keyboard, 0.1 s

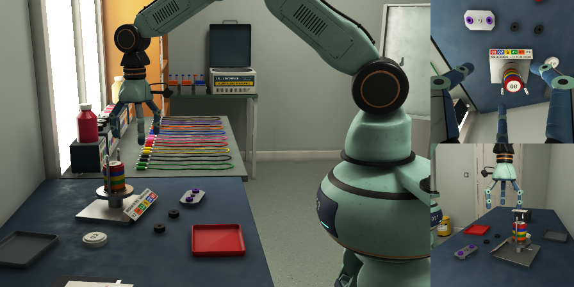R -208 305 1212, 1 100 0, -68 0 -73, 108, tips 0 -62 147, 54 31 147, -53 31 146. Base. Camera 516, 0 26 96, 100 0 0

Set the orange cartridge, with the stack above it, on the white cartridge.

> a17 s6
